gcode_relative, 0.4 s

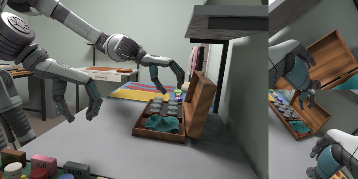R 481 -349 905, 16 6 -98, 94 30 17, 30, tips 22 33 153, 30 83 154, 5 83 154. L 773 -79 947, 45 -9 -89, -87 16 -46, 45, tips 21 -26 153, 30 -91 154, 6 -91 154. Camera 648 -844 1096, -3 98 -22, 100 5 6

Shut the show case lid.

T1 G91 G1 X0.0 Y0.0 Z0.0 A0.0 B0.0 C0.0 S30.4
T2 G91 G1 X21.9 Y24.2 Z31.7 A-1.9 B-10.4 C0.2 S44.9
